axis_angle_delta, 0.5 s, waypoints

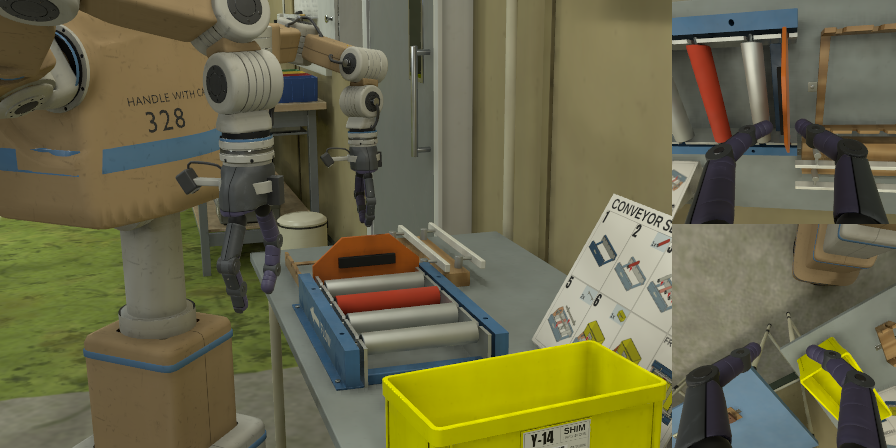R 386 -293 295, 0 0 -100, -8 100 0, 50, tips 0 -34 146, 0 33 146. L 159 487 181, 4 -5 -100, -63 77 -7, 24, tips 0 20 146, 0 -20 146. Base. Camera 915 -1106 613, -45 86 -24, 89 45 -3

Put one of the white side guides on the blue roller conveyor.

right position: 0.0 0.0 0.0; gripper: 5.0; thumb: 0.0 0.0 0.0; index: 0.0 0.0 0.0
left position: 0.1 -0.3 0.0; gripper: 2.4; index: 0.0 0.0 0.0
